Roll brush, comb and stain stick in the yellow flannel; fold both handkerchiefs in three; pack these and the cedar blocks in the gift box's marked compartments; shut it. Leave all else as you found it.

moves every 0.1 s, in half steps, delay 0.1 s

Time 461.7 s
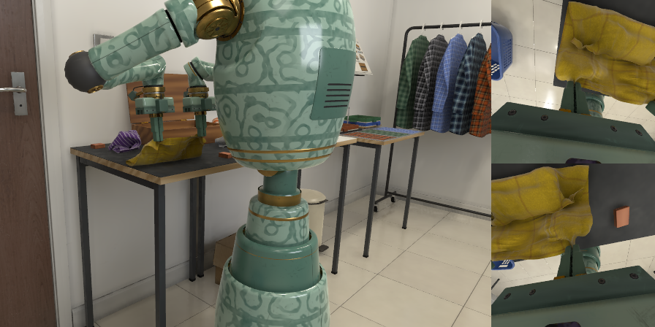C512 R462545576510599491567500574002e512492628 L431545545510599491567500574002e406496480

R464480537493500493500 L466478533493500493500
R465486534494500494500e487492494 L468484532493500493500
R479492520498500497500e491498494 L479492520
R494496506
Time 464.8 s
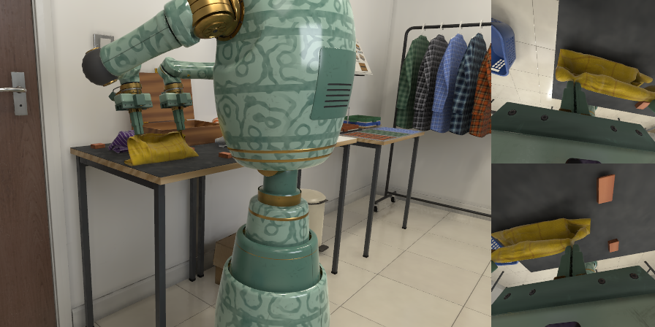C512 R441545597521596482567500574002e501487621 L412545565520596482567500574002e407492502

R474544526507500507500 L479546523507500507500
R478550521508500509500 L480548517508500509500
R484546515507500507500 L486546511507500507500
R489540509506500506500 L491538508504500507500
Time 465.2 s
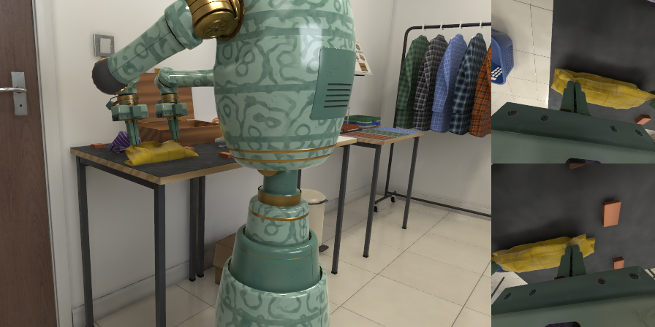C512 R436555602516598486567500574002e499491615 L407555569516598486567500574002e411498506

R493532504503500505500 L494530506503500505500
R498522504502500503500 L497522502
L498510501
R500502500501500502500 L500502500501500502500
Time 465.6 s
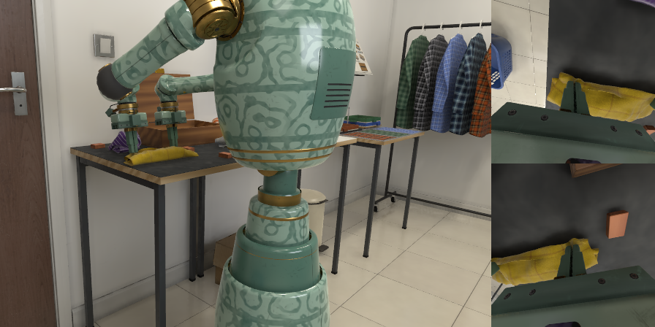C512 R434562604514598488567500574002e498493612 L405561570514598488567500574002e413501507

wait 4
L502498499
hold
hold
R497498502 L496498505
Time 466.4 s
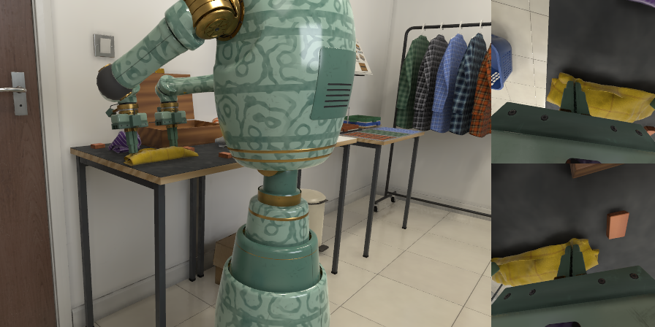C512 R434562604513598488567500574002e498494612 L406561570513598488567500574002e414502506

R493498507503500501500 L491498508501500502500
R487500513504500502500 L486498511504500502500
R485500517503500505500 L482498513505500504500
R483498518503500505500 L479498516503500505500
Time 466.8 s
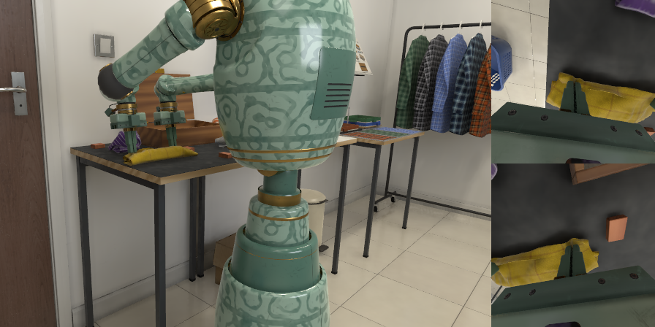C512 R433562605513599489567500574002e497493611 L404561572512599489567500574002e414501508

R482500521505500504500 L480500517503500505500
R481500519506500506500 L480500517506500506500
R480500517507500507500 L479500516506500506500
R480500517506500506500 L480500517506500506500
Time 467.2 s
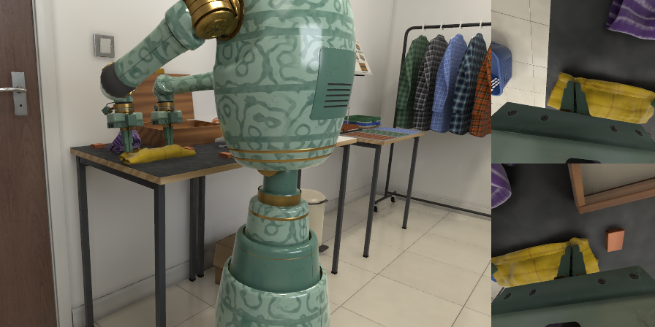C512 R429562610509599492567500574002e494491608 L399561576509599492567500574002e414500511

R480502517504500507500 L483502518504500507500
R484502515504500507500 L484502515504500507500
R487500513505500504500 L487500513505500504500
R489500509504500502500 L489500509504500502500
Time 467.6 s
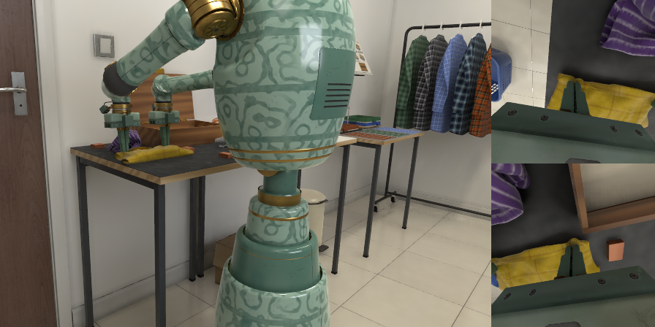C512 R424562613505600496567500574002e491489605 L395562579505600495567500574002e415499514

R492500505 L493500507502500503500
R496500505501500502500
hold
hold
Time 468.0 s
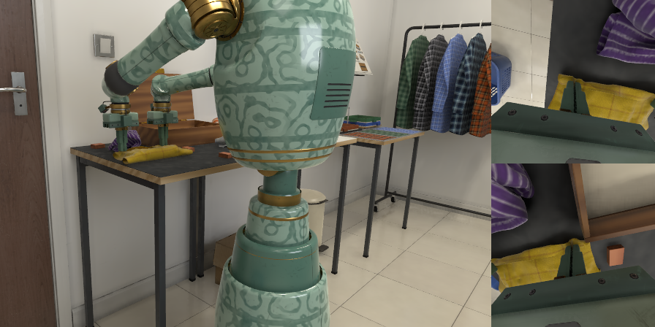C512 R423562615503600497567500574002e489487601 L393562581503600497567500574002e416499515

hold
hold
R502498499
R502502499 L502502499
R502508496 L502508499
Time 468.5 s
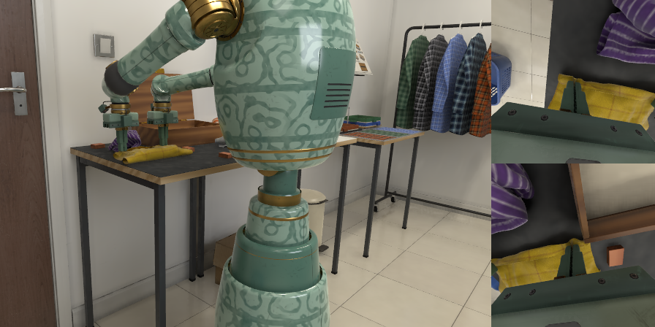C512 R423562615503600497567500574002e489487602 L393562581503600497567500574002e416499515

R502510496 L502510496
R503510498 L502510496
R503508498 L503508498
hold
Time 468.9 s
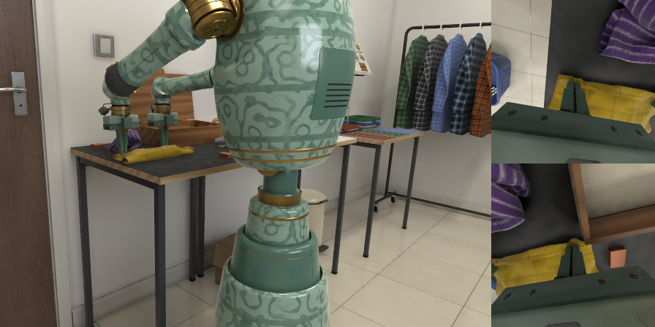C512 R423565614503600497567500574002e489488601 L393564581503600497567500574002e416500514

L500500500
hold
hold
hold
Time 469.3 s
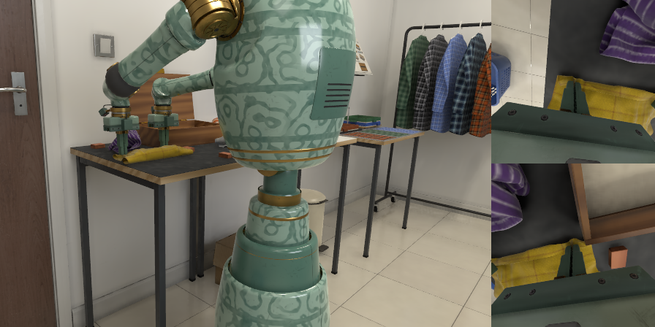C512 R423565614503600497567500574002e489488601 L393565581503600497567500574002e416500514

R500498500500500500520 L502498499500500500520
hold
hold
hold
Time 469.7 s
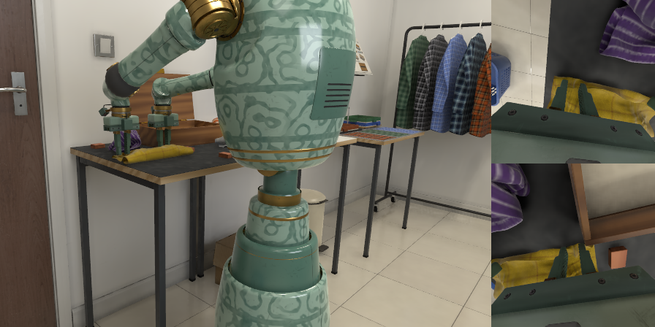C512 R423565614503600497567500574022e489488600 L394565580503600497567500574022e416500514

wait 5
R501500497
hold
hold
hold
R498484504505500504500 L498488504505500504500
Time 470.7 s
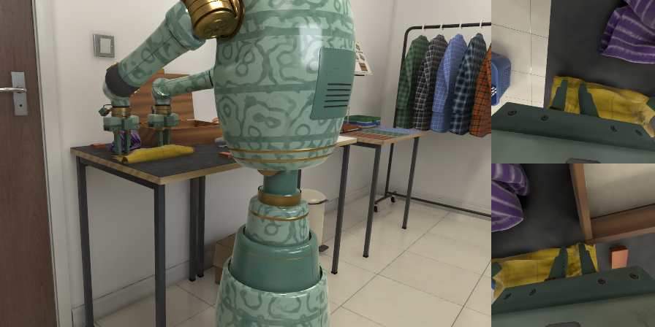C512 R423565614503600497567500574022e489488600 L394565580503600497567500574022e416500514

R495468508509500511500 L494474506507500507500
R505456508511500514500 L494458506509500511500
R518446505514500515500e556498581 L497446502513500513500
R528442504514500515500 L504444495514500515500
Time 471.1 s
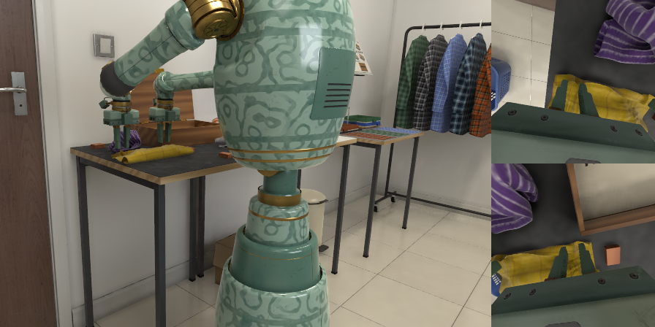C512 R423558616495600505567500574022e496490612 L392558582496600503567500574022e414500511

R533444500510500512500 L508446490514500515500
R532452501508500509500 L511452491510500512500
R527460502507500507500 L509460492508500509500
R520470502506500506500 L506470494507500507500
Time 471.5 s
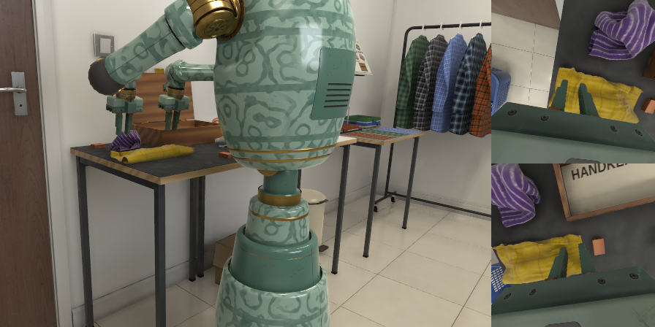C512 R430546616485598513567500574022e507488626 L394546580485598513567500574022e410498502

R513478501505498504500 L504480495506500506500
R506488498 L502490496
L502496499
hold
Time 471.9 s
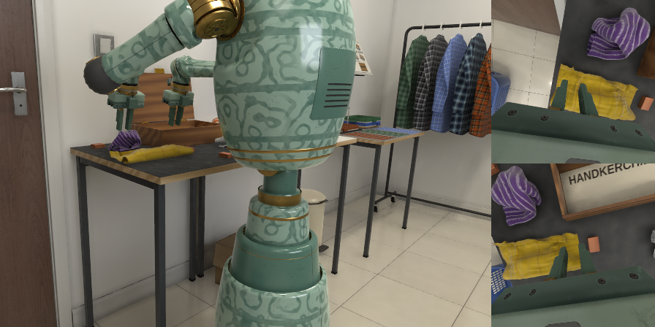C512 R432542617482597516567500575022e511486630 L395543579482597516567500574022e409498498

hold
R508498505500500500540 L506500501499492498540
R516496511501500502540 L510500501501484497540
R525494517502500503537 L514500503500478496540
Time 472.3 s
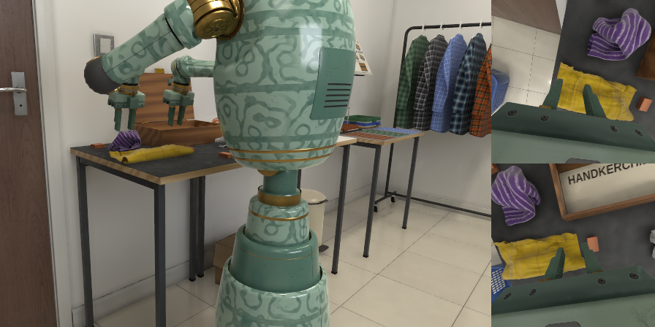C512 R433542617482597516567500575048e511486630 L395543579482597515564499577054e409498499

R529490520502500503500 L518502503498472494526
R533490522502500503500 L518502503501468494500
R533490522505500504500 L518500503501468494500
R533490522505502504500 L521500503500470493500
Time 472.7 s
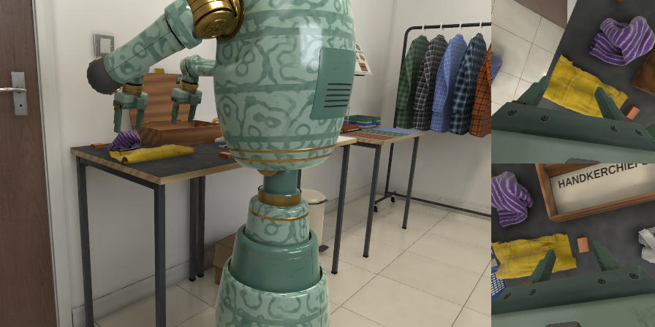C512 R439540622479596518567500575070e518486635 L399543580483598512545497589088e409498501

R533492522502502503500 L521500503500470493500
R531492523502500503500 L519502504501468494500
R530490521505500504500 L519502504501468494500
R532490520505500504500 L520502502500468493500
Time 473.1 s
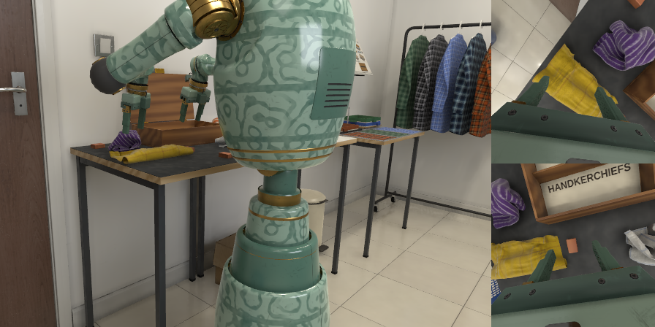C512 R446539627476595521567500574070e527485640 L403544581486599509522494597088e410498504

R533490522 L520500502500468493500
R533490522502500503500 L521500503500470493500
R533490522505500504500 L521502503500470493500
R533492522505500504500 L521502503500468493500
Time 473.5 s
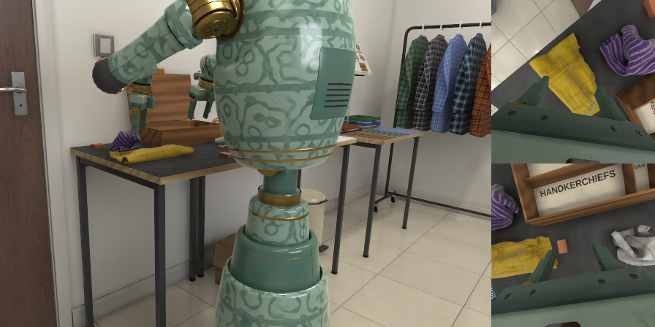C512 R453536632473593524567500574070e535484643 L408544582489599506498494600088e411498506

R532492520 L519502504501468494500
R532490520502500503500 L517502504500470496500
R533490522505500504500 L518502503500470493500
R533492522505500504500 L518502503500468493500e506506506
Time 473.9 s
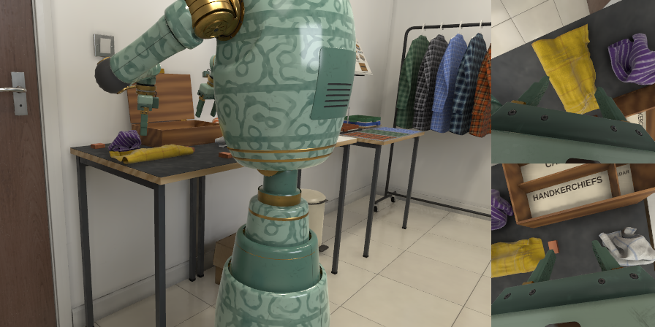C512 R460535637471592526567500574070e544483645 L412545583493600504474494596088e412497508

R532490520 L517502504500468493500
R534490516502500503500 L519506504500470496500
R536492515 L522512505500470496500
R537494514501500502500 L524516504498468494500
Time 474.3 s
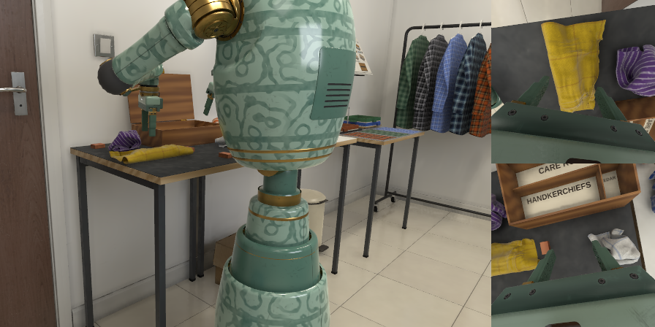C512 R468533642468590528567500574070e553482647 L416546584496600503451495587088e413498510

R536492515501500502500 L523520502497468495500
R536492515503500501500 L520524502497468495500
R536492513503500501500 L515528502498472497500
R536492513501500502500 L511542503499482498500
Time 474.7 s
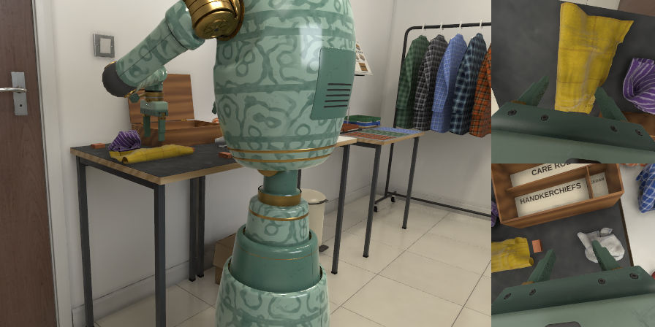C512 R476531645467590530567500574070e563479647 L420551585500600501431499572088e415500512

R536492513501500502500 L508554502
R532494513501500502500 L504552500500498500500
R526496512501500502500 L502544499
R520496506 L499534498
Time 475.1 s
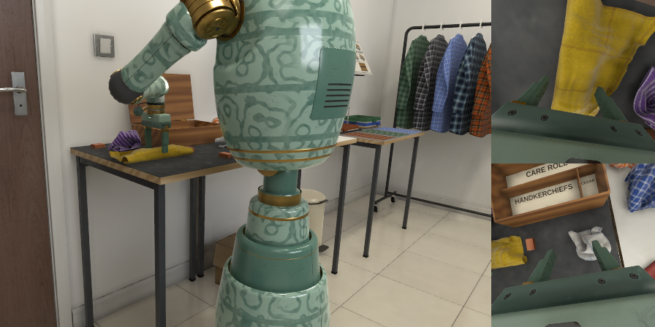C512 R483530648466589530567500574070e572477646 L422562585501600500427500568088e419504513

R514496503 L499524498
R507498503
L500502500
hold
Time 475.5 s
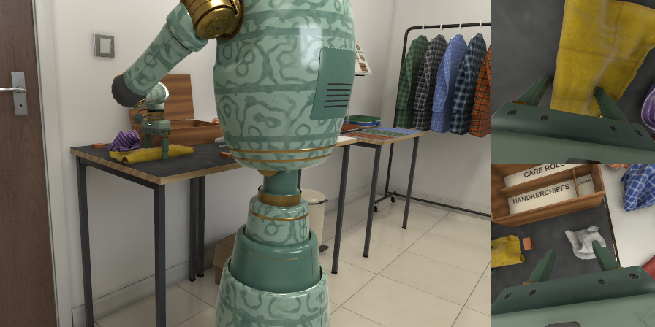C512 R485529649466589530567500574070e576476646 L422567585500600500427500568088e421507513

hold
hold
hold
hold
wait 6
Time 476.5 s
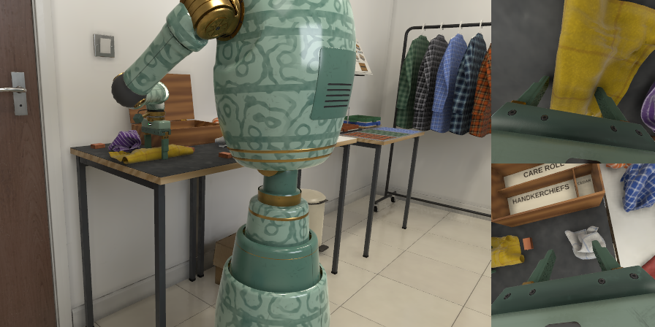C512 R485529649466589530567500574070e576476646 L421567585500600500427500568088e421507513

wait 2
L504500495500500500497
L506498494500500500497
L505498497500500500497
R502498499
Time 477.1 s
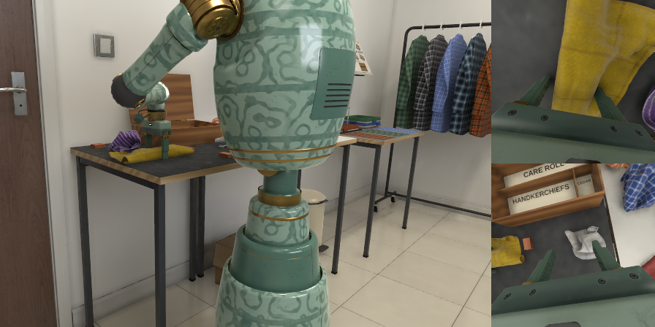C512 R485529649466589530567500574070e576476646 L422567585500600500427500568085e420507512

L500500500500500500497
hold
L499498498500500500497
hold
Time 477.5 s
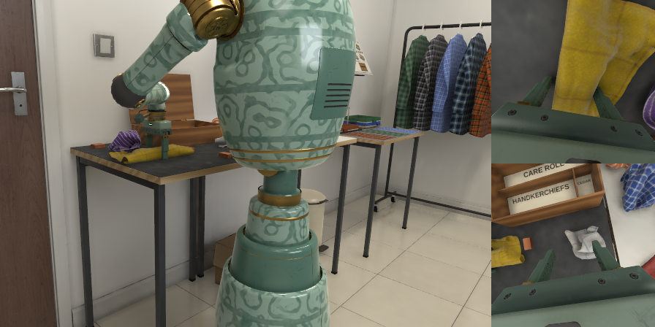C512 R486529649466589530567500574070e576475646 L422567585500600500427500568079e420507512

L502500499500500500497
L502500499
L500500500500500500497
hold
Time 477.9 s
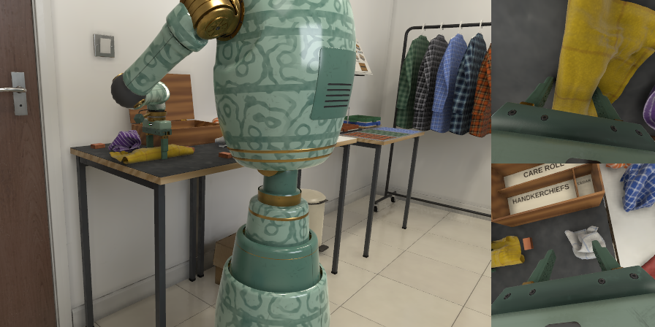C512 R486529649466589530567500574070e576475646 L422567584500600500427500568073e420507512

L500498500500500500497
hold
L502498499500500500497
hold
